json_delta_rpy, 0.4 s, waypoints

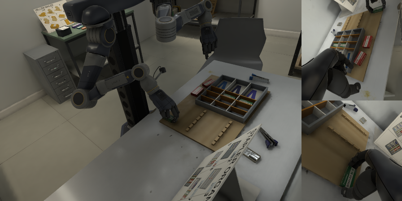R 419 -199 775, 0 0 -100, 100 -2 0, 53, tips 15 10 125, 24 79 126, 7 78 126, -10 40 66, -21 40 59. L 359 201 882, 0 0 -100, -70 71 0, 24, tips 15 -20 124, 15 -75 126, 6 -43 75, -10 -40 66, -21 -39 60. Base. Camera 894 -675 1397, -61 50 -61, 72 68 -16

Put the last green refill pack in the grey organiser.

{"right": {"position": {"x": 0.0, "y": 0.1, "z": 18.3}, "grip": 0.38, "thumb": {"thumb_x": 1.0, "thumb_y": 14.1, "thumb_z": -2.0}, "index": {"index_x": -1.0, "index_y": -7.2, "index_z": -1.0}, "middle": {"middle_x": -0.9, "middle_y": -6.1, "middle_z": -2.5}, "ring": {"ring_x": 0.0, "ring_y": 0.0, "ring_z": -4.8}, "little": {"little_x": 1.1, "little_y": 1.0, "little_z": -3.3}}, "left": {"position": {"x": 0.2, "y": 0.1, "z": -0.1}, "thumb": {"thumb_x": 0.1, "thumb_y": 0.1, "thumb_z": 0.0}, "index": {"index_x": -0.7, "index_y": 0.2, "index_z": -0.8}, "middle": {"middle_x": -0.1, "middle_y": 0.5, "middle_z": -0.4}, "ring": {"ring_x": 0.0, "ring_y": 0.0, "ring_z": 0.2}, "little": {"little_x": -0.3, "little_y": 0.4, "little_z": 0.3}}, "base": {"forward": 0.0, "left": 0.1, "turn_left": 0.0}}
